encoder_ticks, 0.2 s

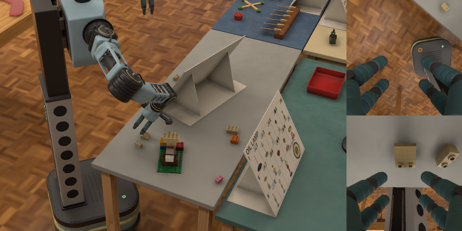R joints 71 92 -114 127 -85 63 -22, 198 -288 61, -37 34 -87, -68 -73 0, 43, tips 18 -30 131, 19 30 131, -19 29 131, -19 -30 131. L joints 116 67 -102 122 -76 95 -46, 392 250 311, 0 0 -100, -18 -98 -1, 44, tips 18 30 131, 19 -30 131, -19 -30 131, -19 30 131. Torso joints 720. Base. Camera -258 -1931 1429, 27 74 -61, 94 -33 1
2856,3098,749,3488,1085,2765,1800,43,18,-30,131,19,30,131,-19,29,131,-19,-30,131,3366,2814,884,3436,1185,3127,1521,44,18,30,131,19,-30,131,-19,-30,131,-19,30,131,720,0,0,2048

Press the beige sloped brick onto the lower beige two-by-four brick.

2848,3086,741,3473,1082,2749,1795,44,18,-30,131,19,30,131,-19,29,131,-19,-30,131,3366,2814,884,3436,1186,3127,1521,44,18,30,131,19,-30,131,-19,-30,131,-19,29,131,720,0,0,2048
